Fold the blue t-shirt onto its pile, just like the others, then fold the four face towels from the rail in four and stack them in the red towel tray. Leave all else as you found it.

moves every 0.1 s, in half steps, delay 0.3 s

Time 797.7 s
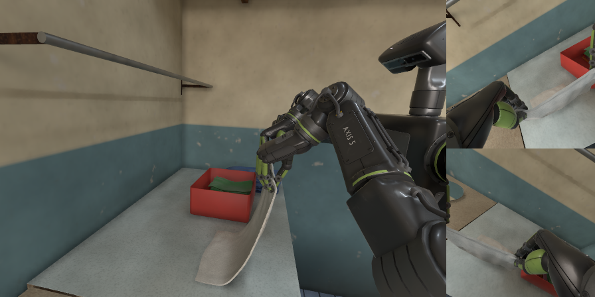C512 R540549424493598483402496520000t514540625i521552626m502549626r487547622l473549610e567534497 L529550375501598519598503480000t513461624i521451625m502452625r487453621l473451609e552544296

hold
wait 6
R504506501e506500507 L504506501e504500491
R506514500498500499500e509496510 L506514500e508496485
R508522500497500497500e512494513 L508522500499500498500e511496480
R510530499499500496500e512492515 L510530499e512504484
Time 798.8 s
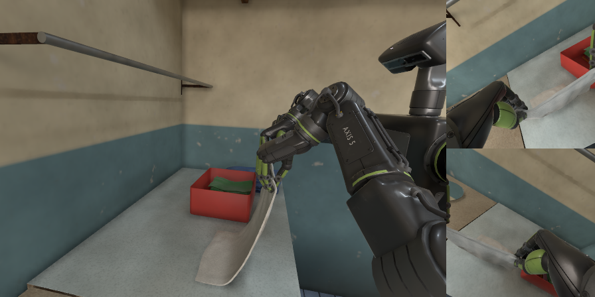C512 R540550424493598483402496520000t514540625i521552626m502549626r487547622l473549610e567534497 L529551375501598519598503480000t513461624i521451625m502452625r487453621l473451609e553544295

R510536499499500496500e515492517 L510536499499500496500
R508540500499500496500e514492513 L508540500498502494500
R504542501499502496500e512498513 L504542501
R502542499499502496500e511510510 L504542499499500496500
R502542499499500496500 L502542499
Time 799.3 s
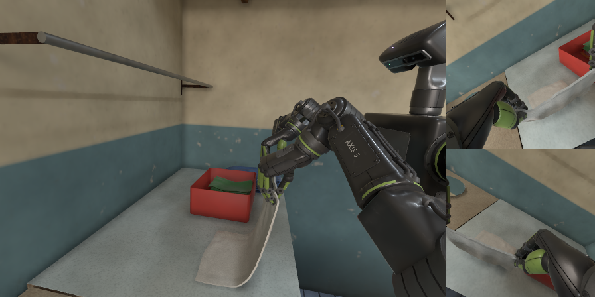C512 R542559424496598481402500520000t514540625i521552626m502549626r487547622l473549610e571532501 L531560375504598518598500479000t513461624i521451625m502452625r487453621l473451609e556546292

R501542502499500496500 L500542500501500496500
R501540502499500496500 L500540500
R498534501 L499534502499500498500
R498526501499500498500 L499526502
R499518502 L499518502499500498500
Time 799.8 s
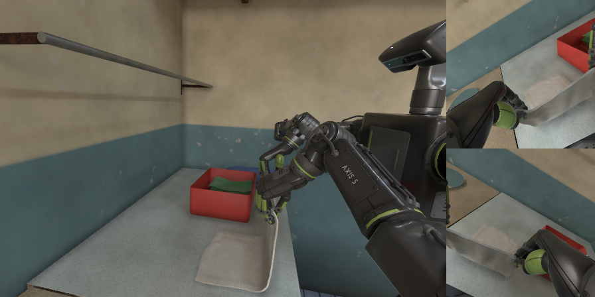C512 R541571424500598480402504521000t514540625i521552626m502549626r487547622l473549610e573537503 L531572375508598518598496479000t513461624i521451625m502452625r487453621l473451609e560552289

R501508502 L500508500
hold
hold
hold
hold
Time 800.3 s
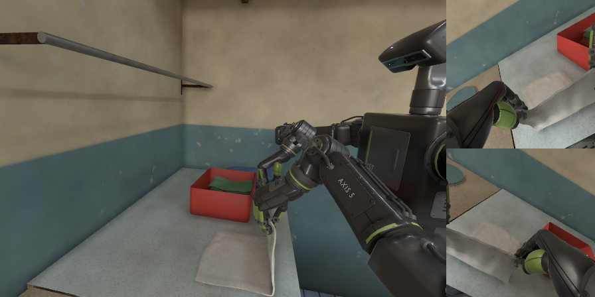C512 R541575424501598480402505521000t514540625i521552626m502549626r487547622l473549610e574540504 L530577375509598518598495479000t513461624i521451625m502452625r487453621l473451609e561554289

hold
hold
hold
hold
hold
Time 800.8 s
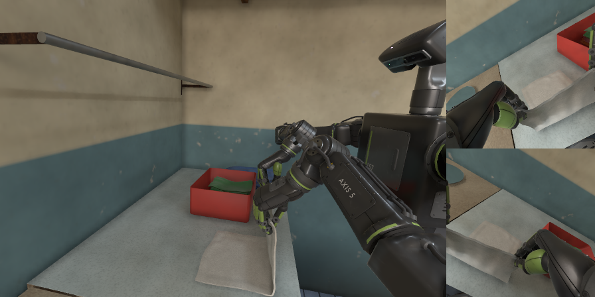C512 R541575424501598480402505521000t514540625i521552626m502549626r487547622l473549610e574540504 L530577375509598518598495479000t513461624i521451625m502452625r487453621l473451609e561554289

hold
hold
R497502503499500498500 L496500501
R489506505 L488504503499500498500
R481510507499500496500 L481508507499500496500
R476514511499500496500 L477512508499500496500
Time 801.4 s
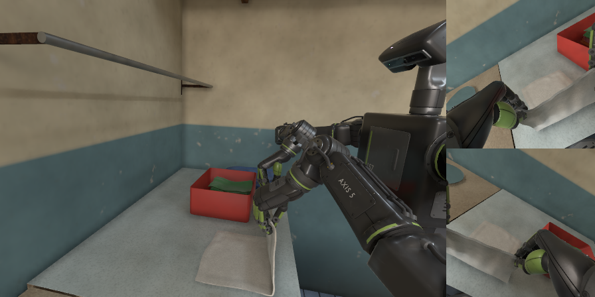C512 R540576424501598480402505521000t514540625i521552626m502549626r487547622l473549610e574540504 L530577375509598518598495479000t513461624i521451625m502452625r487453621l473451609e561554290

R472518512499500496500 L473516509499500496500
R470522512499500496500 L472518510498500494500
R470524510498500494500 L472520510498500494500
R470522510498500494500 L472520510499498496500
R472524510499500496500 L473520507499498496500
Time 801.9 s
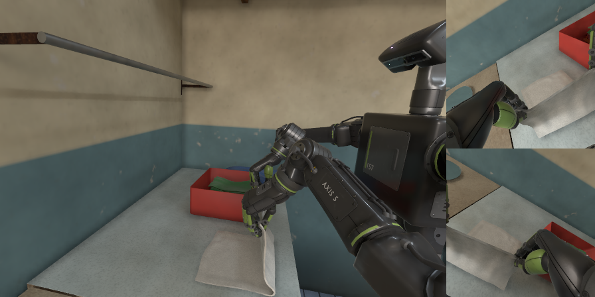C512 R533580426505598479403509520000t514540625i521552626m502549626r487547622l473549610e576542505 L523581377513598517597490479000t513461624i521451625m502452625r487453621l473451609e559556293

R474524511499500496500 L473522507499500496500
R476524511499502496500e497500497 L475524509499500496500
R473526509498502494500e498504499 L475526509498500494500
R473528509498500494500e496510493 L475526507498500494500
R475528509499500496500 L475526507499500496500
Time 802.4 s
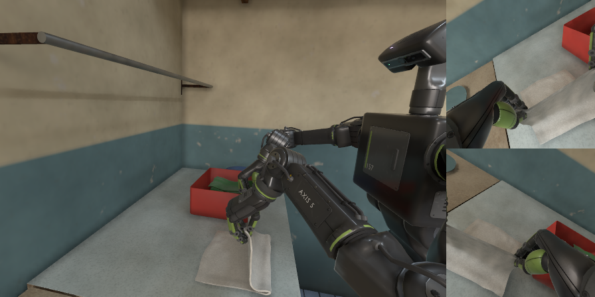C512 R525588429510597478403515521000t514540625i521552626m502549626r487547622l473549610e576544505 L515587380518597516597486480000t513461624i521451625m502452625r487453621l473451609e556558297

R477530508499500496500 L477530506499500496500
R477530508498500494500 L479532508499500496500
R477532508498500494500 L479532506499498496500
R479532508499500496500 L481532505498498494500
R481534507499500496500 L481534505498500494500
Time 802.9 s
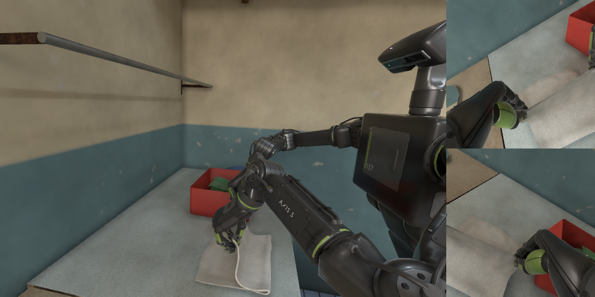C512 R518596431516596477404520520000t514540625i521552626m502549625r487547622l473549610e576547503 L508596382523596514596480480000t513461624i521451625m502452625r487453621l473451609e555561302

R481532505499500496500 L483534507499500496500
R483534505498502494500 L483534505499500496500
R485534506500502494500 L485534504499500496500
R486534504499500496500 L486534504498500494500e494504518
R486534504499500496500 L486534504498500494500e494504518
